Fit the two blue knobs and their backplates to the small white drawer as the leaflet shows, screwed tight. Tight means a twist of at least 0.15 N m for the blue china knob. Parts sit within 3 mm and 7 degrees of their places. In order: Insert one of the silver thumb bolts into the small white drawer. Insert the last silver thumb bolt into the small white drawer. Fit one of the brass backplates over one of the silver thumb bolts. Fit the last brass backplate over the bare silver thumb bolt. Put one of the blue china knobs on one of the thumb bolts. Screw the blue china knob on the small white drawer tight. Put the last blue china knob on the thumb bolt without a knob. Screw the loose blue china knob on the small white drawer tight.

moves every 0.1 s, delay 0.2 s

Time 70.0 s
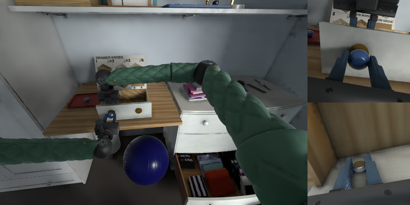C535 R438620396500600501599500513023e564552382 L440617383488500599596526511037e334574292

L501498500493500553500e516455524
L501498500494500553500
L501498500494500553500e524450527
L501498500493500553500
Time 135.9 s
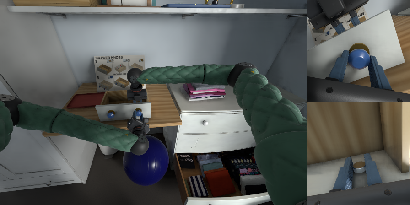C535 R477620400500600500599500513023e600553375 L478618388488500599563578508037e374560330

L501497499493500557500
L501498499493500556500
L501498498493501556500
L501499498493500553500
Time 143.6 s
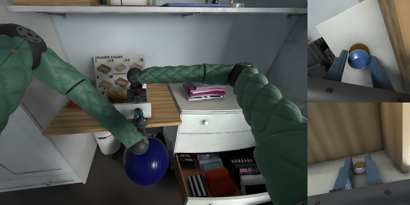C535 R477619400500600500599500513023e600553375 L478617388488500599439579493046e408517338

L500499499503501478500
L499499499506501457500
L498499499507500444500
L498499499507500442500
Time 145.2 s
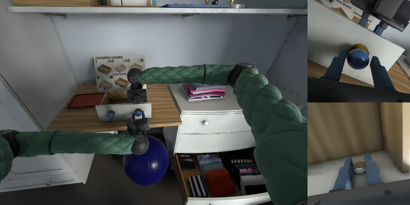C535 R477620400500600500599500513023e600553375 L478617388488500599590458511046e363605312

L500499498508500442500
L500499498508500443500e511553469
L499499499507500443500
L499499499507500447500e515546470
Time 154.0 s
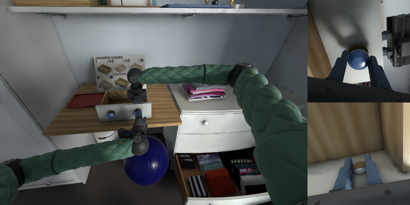C535 R477620400500600500599500513023e600553375 L478617388488499599556417506037e363616306

L499499499493499558500
L499498499493499558500e505440528
L500498499493499557500
L500498499493500557500e514437526
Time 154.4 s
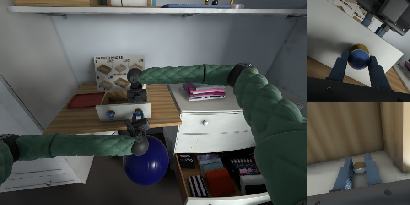C535 R477620400500600500599500513023e600553375 L478618388488499599598486511037e363592318

L500498499493500557500
L500498499493500558500e524433524
L500498499493500558500
L500498499492500557500
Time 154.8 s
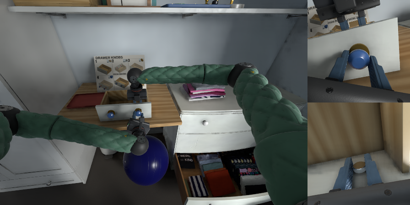C535 R477620400500600500599500512023e600553375 L478618388488499599577563510037e371565329

L500498499492500557500e543434518
L500499499493500558500
L501499499493500557500
L501499499493500556500
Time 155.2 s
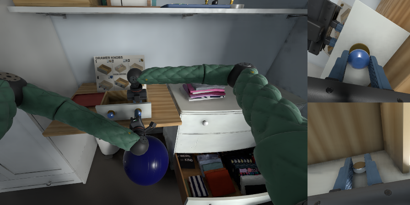C535 R477620400500600500599500513023e600553375 L478618388488500599505600501037e389537336

L500498499494500545500
L500498499496500524500
hold
hold
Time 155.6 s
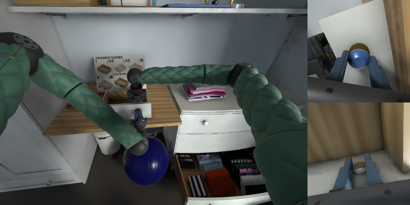C535 R477620400500600500599500513023e599553375 L478617388488499599440580494037e407518339

L499499499500500500514
L500499499500500500509
hold
hold
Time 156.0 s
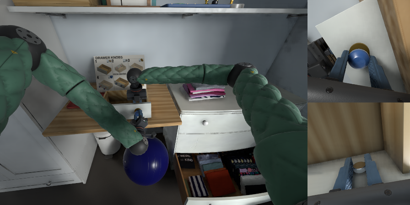C535 R477620400500600500599500513023e600553375 L478617388489499599438578494037e408518339

hold
hold
L500498498500500496500
L500499498503500477500
L500499499505500456500
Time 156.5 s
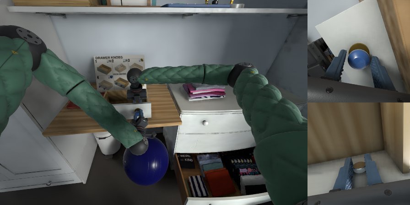C535 R477620400500600500599500513023e600553375 L478617388488500599439579493046e407518339

L498500499507500444500
L498498499507500443500
L499499498508500442500
L500499498508501442500
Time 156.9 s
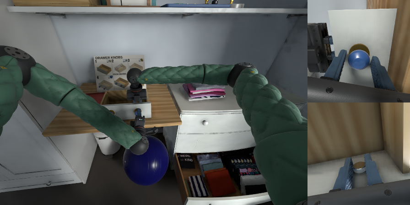C535 R477620400500600500599500513023e600553375 L478617388488500599494600499046e386540336

L500499499508501443500
L500499499508501443500
L499499498508500442500e473569475
L499499498508500442500
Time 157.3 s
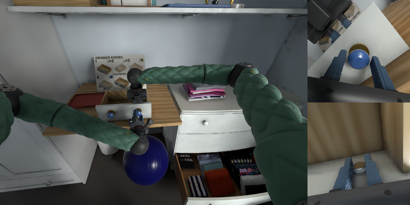C535 R477620400500600500599500513023e600553375 L479617388488501599569572508046e370568327

L500498499508500443500e484564473
L500499499508500442500
L500499498508500441500e493562471
L499500498508500443500
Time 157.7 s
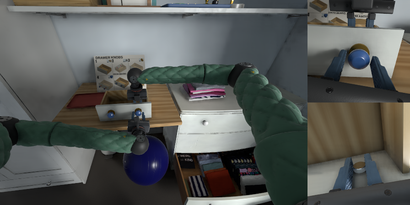C535 R477620400500600500599500513023e601553375 L479617388488501599599498512046e363595317

L500499498509500442500e500557470
L500499499508500443500
L500498499508500442500e507555469
L499499498508500442500
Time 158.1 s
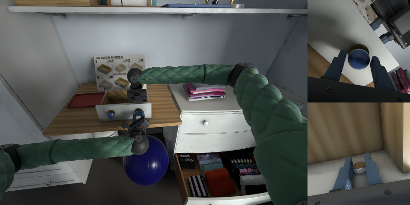C535 R477620400500600500599500513023e601553375 L479618388488500599565425508046e363618305

L499499498508500442500e514552467
L499499498507500447500
L500499499505500465500
hold
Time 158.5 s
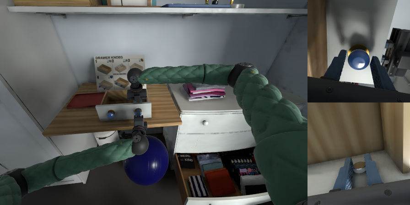C535 R477620400500600500599500513023e600553375 L478617388488500599490401499046e369639292

L500498499501500498500
hold
L499498499501500500460
L499498499501500500460
L500499499500500500460
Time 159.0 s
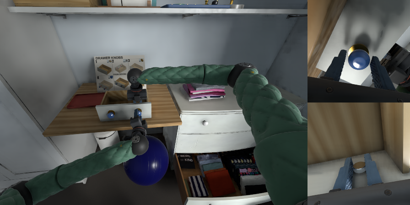C535 R477620400500600500599500513023e600553375 L478618388488500599469405496046e370643290

L500499498500500500462
L500499498499500504500e496494505
L500499498497500523500e489477516
L500499498494500544500
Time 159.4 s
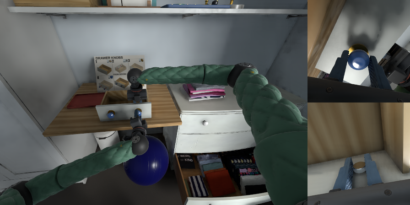C535 R477620400500600500599500513023e600553375 L478618388488499599469405496037e370642290

L500499499493500555500e483450530
L500499499493500557500
L500499499492500557500e489446531
L500499499492500558500
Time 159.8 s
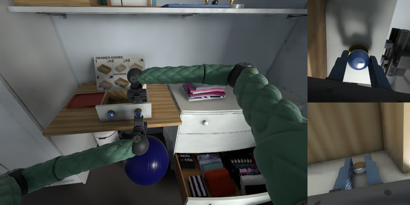C535 R477620400500600500599500513023e600553375 L478618388488499599529404503037e364624302

L500499499492500557500e496443530
L500499499493500558500
L500499499493500557500e503440528
L500499499493500557500
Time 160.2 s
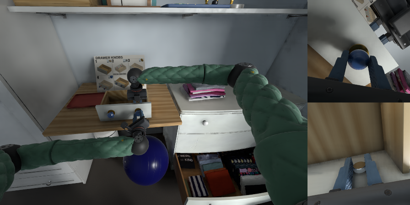C535 R477620400500600500599500513023e600553375 L478617388488500599589457511037e363601314

L500499499493500557500e510438526
L500499499493500557500
L499499499492500558500e521436524
L499499499492500557500
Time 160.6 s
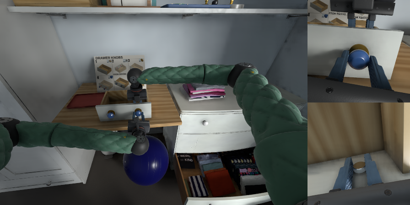C535 R477620400500600499599500513023e600553375 L478617388488499599592537512037e367576325

L499499499492500557500e532433521
L499499499493500557500
L500498499492500558500
L501498499493500558500
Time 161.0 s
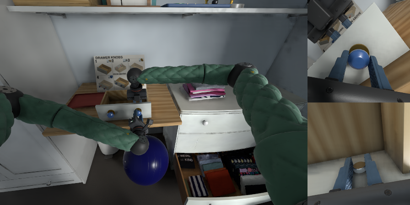C535 R477620400500600499599500513023e600553375 L478617388488499599536593505037e380548334

L502498499493500559500
L501499499493499555500
L500499499495499536500
hold
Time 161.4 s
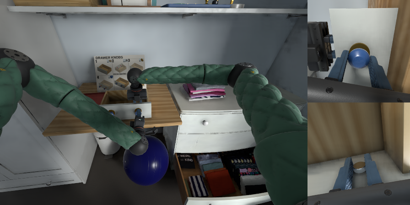C535 R477620400500600500599500513023e600553375 L478617388489499599458591496038e402523339

hold
hold
R499498499500500500528 L500499499499500501533
hold
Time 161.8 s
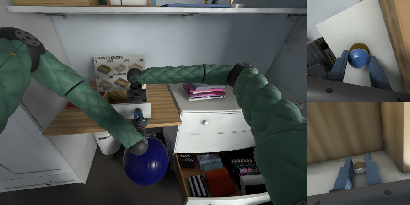C535 R477620400500600500599500513023e600553375 L478617388488499599439579493037e406519339

hold
hold
hold
hold
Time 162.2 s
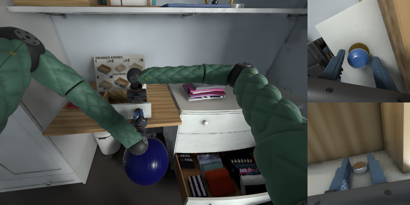C535 R477620400500600499599500513051e600553375 L478617388488500599439579493070e406519339

R500494500 L501498493
R499485503 L501499485
R498475506 L502498477
R498467507e494485501 L503495472
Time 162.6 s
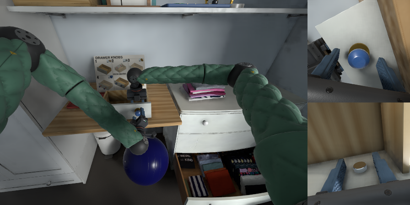C535 R477619401500600499599500513051e600552375 L478617387488500599439579493070e407519339

R498460505e493482501 L503486473
R498452504 L502474479
R499450503 L501465486e502470491
R499457502 L501465490e511461488
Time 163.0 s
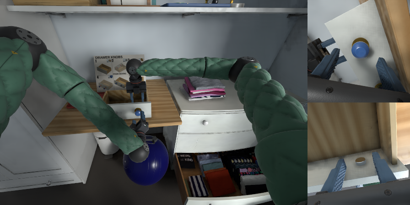C535 R476605403500600500599500513051e599544375 L480614376488500599439579493070e407516338

R499467501 L501471493e513464489
R499478500 L500481496e510475492
R499487500 L499488498e507486495
Le503495498
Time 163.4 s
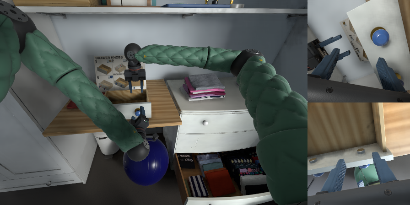C535 R476589405500600500599500513051e598538375 L480602373488500599439579493070e412501334

R499498499
hold
hold
hold
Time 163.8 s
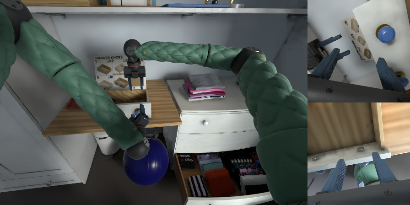C535 R476587405500600499599500513051e598537374 L480600373488500599439579493070e413499333

hold
R498498498
hold
hold
hold
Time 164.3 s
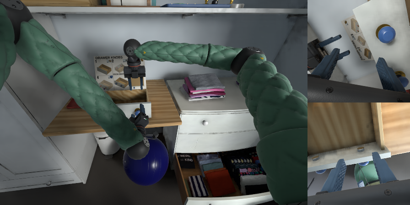C535 R476587405500600500599500513051e598537374 L480600373488500599439579493070e413499333

hold
hold
hold
hold
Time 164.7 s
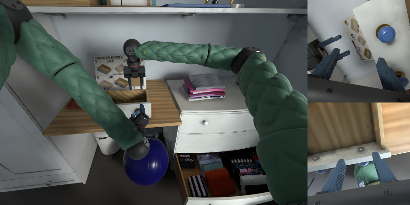C535 R476587405500600500599500513051e598537374 L480600373488500599439579493070e413499333

hold
hold
hold
hold
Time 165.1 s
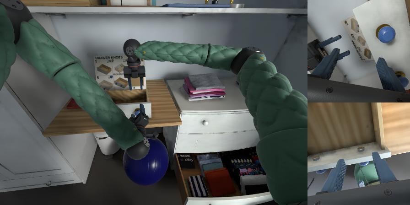C535 R476587405500600500599500513051e598537374 L480600373488500599439579493070e413499333

done
